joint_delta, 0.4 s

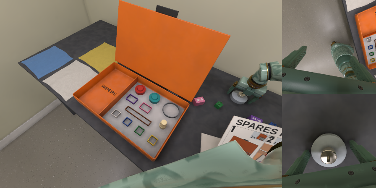R joints 58 73 -96 55 -90 54 -162, 351 -665 17, 5 -7 -100, -81 -59 0, 100. L joints 122 64 -100 100 150 -128 83, 438 364 401, 0 0 -100, 0 -100 0, 110. Torso joints 392. Base. Head -17 54. Camera 118 -22 619, 56 -17 -81, -29 -96 0

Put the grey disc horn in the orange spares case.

R500500500500500500500485 B500500500 E501500
